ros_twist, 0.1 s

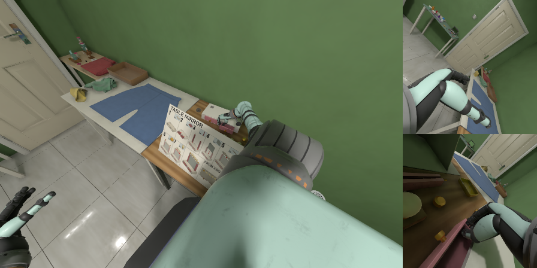R 324 -639 36, 7 2 -100, 95 29 7, 1, tips 13 31 104, 17 45 105, 2 44 105. L 407 108 363, 48 -88 1, -84 -46 29, 81, tips 13 10 103, 18 -89 104, 3 -89 105. Base. Head -51 50. Camera 63 -62 713, 36 -50 -79, -78 -63 4

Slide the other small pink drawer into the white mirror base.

right_twist: {linear: {x: 0.000, y: 0.000, z: 0.000}, angular: {x: 0.00, y: 0.00, z: 0.00}}
right_gripper: {position: 0.005}
right_thumb: {thumb_x: 0.000, thumb_y: -0.027, thumb_z: 0.001}
right_index: {index_x: -0.001, index_y: 0.036, index_z: 0.002}
right_middle: {middle_x: -0.001, middle_y: 0.030, middle_z: 0.000}
left_twist: {linear: {x: 0.000, y: 0.000, z: 0.000}, angular: {x: 0.00, y: 0.00, z: 0.00}}
left_gripper: {position: 0.081}
left_thumb: {thumb_x: 0.000, thumb_y: 0.000, thumb_z: 0.000}
left_index: {index_x: 0.000, index_y: 0.000, index_z: 0.000}
left_middle: {middle_x: 0.000, middle_y: 0.000, middle_z: 0.000}
cmd_vel: {linear: {x: 0.000, y: 0.000}, angular: {z: 0.00}}
head: {pan: 0.00, tilt: 0.00}
